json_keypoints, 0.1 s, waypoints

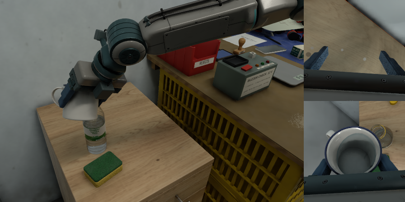R 530 -779 229, 38 -44 -81, -92 -7 -39, 81. L 711 237 438, 45 0 -89, 44 -87 22, 110. Camera 658 -304 569, -47 -66 -58, -83 55 5
{"right": {"points": [485.1, -726.1, 326.9, 576.9, -775.7, 248.9, 483.9, -782.4, 209.4]}, "left": {"points": [657.8, 237.4, 545.2, 740.0, 180.8, 452.0, 682.9, 294.1, 423.6]}}

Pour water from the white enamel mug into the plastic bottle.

{"right": {"points": [472.9, -738.6, 337.3, 567.8, -778.9, 260.9, 488.2, -779.9, 216.8]}, "left": {"points": [657.4, 237.2, 545.5, 739.7, 180.6, 452.6, 682.7, 293.8, 424.0]}}
